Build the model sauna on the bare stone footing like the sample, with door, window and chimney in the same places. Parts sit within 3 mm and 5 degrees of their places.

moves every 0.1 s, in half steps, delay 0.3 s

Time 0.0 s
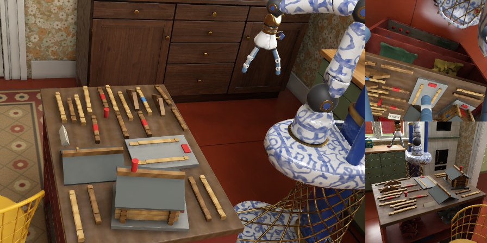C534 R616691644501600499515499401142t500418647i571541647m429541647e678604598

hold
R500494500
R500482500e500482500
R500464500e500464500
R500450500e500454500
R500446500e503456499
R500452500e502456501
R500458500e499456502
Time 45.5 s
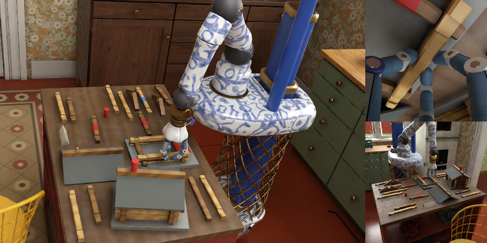C534 R538753561498600501535502406021t500479647i515509645m486508645e560613576

R500504500
R500506500
hold
hold
hold
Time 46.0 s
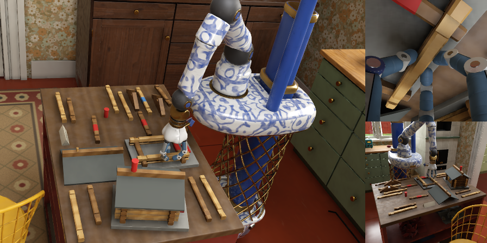C534 R538754561499600501535502406020t500479647i515509645m487508645e559614576

R498500499500498500500
R496498499
R498498499
hold
R503498499
R503500499
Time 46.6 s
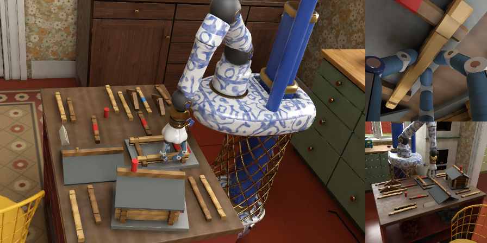C534 R538754561498600501536502407021t500479647i515509645m486508645e559614576

R502500501
R501500504
hold
R499500502
R497500501
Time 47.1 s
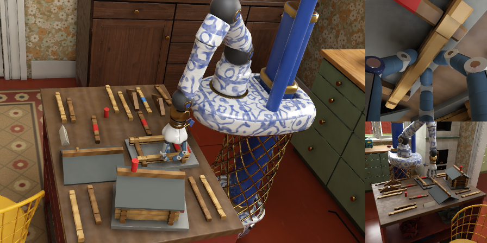C534 R538754561499600501536502407021t500479647i515509645m486508645e559614576

hold
R499500497
hold
hold
R502502501
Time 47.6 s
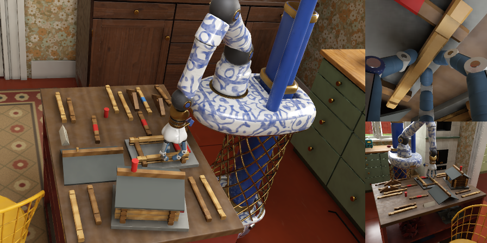C534 R538754561499600501536502407021t500479647i515509645m486508645e558614576

hold
hold
hold
R502500501
R504500501
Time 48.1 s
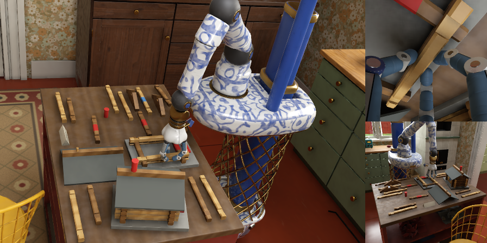C534 R538755561498600501536502407021t500479647i515509645m486508645e558614576

hold
R501500498
hold
R499500497
R496500499
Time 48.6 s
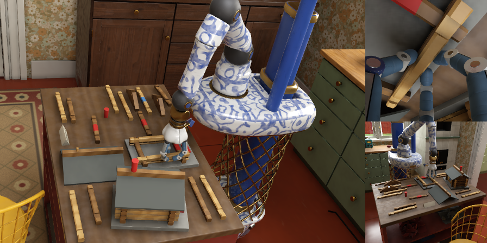C534 R538754561498600501536502407021t500479647i515509645m486508645e558614576

hold
R497500501
hold
R499500504
hold
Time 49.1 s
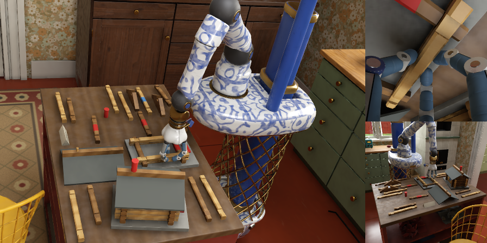C534 R538755561499600501536502407021t500479647i515509645m486508645e558615575

hold
R501500503
R503500503
hold
R504500501
R503500499
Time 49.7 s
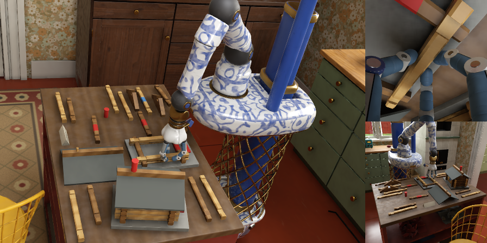C534 R538755561498600501536502407021t500479647i515510645m486509645e558615576

hold
R498498499
R498498499
hold
hold
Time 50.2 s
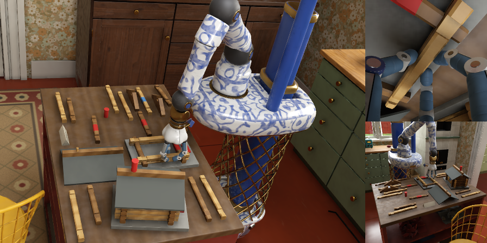C534 R538755561498600501536502407021t500479647i515510645m486509645e558615575

R500502500
hold
R501502498
Rt500505498i501497500m500497500
Rt500502499i500499500m500499500
Rt500499500i501500500m499500500
